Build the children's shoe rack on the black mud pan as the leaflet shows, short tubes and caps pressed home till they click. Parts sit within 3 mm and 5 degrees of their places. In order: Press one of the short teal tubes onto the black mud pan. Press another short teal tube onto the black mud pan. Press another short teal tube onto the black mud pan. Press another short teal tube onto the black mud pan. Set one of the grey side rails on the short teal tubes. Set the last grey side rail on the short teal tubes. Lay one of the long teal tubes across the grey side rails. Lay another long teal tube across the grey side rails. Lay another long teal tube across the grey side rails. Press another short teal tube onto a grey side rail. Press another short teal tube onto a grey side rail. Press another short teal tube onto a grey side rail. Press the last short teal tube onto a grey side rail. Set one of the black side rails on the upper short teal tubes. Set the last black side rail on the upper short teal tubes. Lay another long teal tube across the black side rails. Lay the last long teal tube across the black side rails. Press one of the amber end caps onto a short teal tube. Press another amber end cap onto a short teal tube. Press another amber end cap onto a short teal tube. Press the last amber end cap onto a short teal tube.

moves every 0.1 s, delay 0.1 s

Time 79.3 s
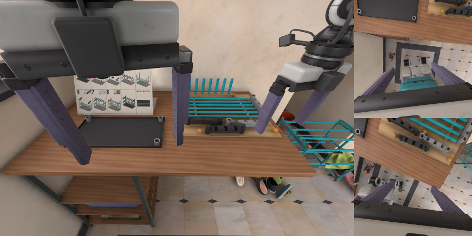C539 R574568321500600500597500524128e622503263 L484545283500600500597500524128e414490259 E486539

hold
R500498500 L500498500
R500492500e500492500 L500492500e500492500
R500483500e500483500 L500483500e500483500
R500477500e500478500 L500477500e500478500
R500474500e499477499 L500474500e501477499
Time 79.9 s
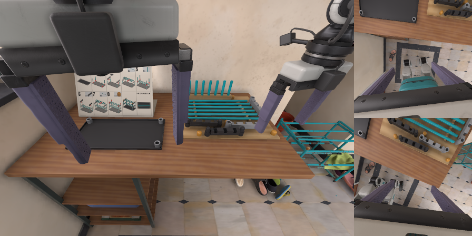C539 R574567321500600500597500524128e622504263 L484544283500600500597500524128e414491259 E486539

R500476500e499478499 L500476500e501479499
R500480500e500481500 L500480500e500481500
R500482500e500482501 L500483500e500481501
R500481500e500480500 L500481500e500480500
R500481500e500480500 L500480500e500480500
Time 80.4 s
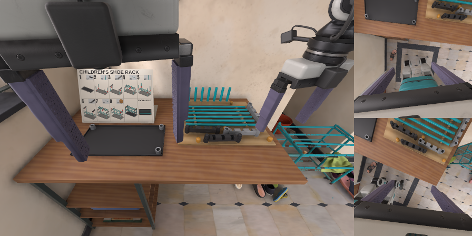C539 R574566320500600500597500524128e622503263 L484543283500600500597500524128e414491259 E486539

R500481500e500480500 L500481500e500480500
R500486500e501482501 L500486500e499482501
R500493500e501489501 L500493500e499489501
hold
hold
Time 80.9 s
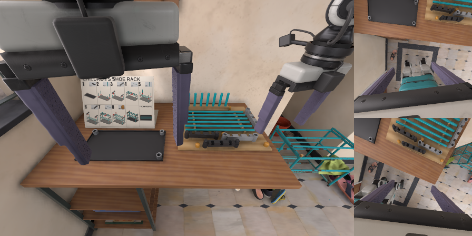C539 R574568321500600500597500524128e622503263 L484545283500600500597500524128e414490259 E486539

hold
hold
R503503502500504500500
R506508504500508500500
R509512503500511500500
R512513499500514500500
